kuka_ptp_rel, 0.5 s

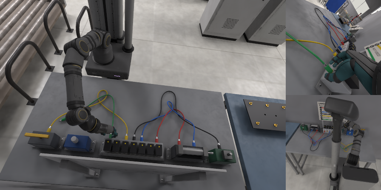R joints 15 59 38 56 5 63 -90, 599 136 75, 10 0 -99, -1 100 0, 29, tips 13 19 104, 20 60 105, 5 61 105. Torso joints 538. Base. Camera 805 242 825, -52 6 -85, -6 99 11

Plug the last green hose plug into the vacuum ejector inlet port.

PTP_REL {A1 16.35, A2 -15.80, A3 0.89, A4 22.12, A5 7.47, A6 -12.12, A7 4.20}
GRIP(28.9)
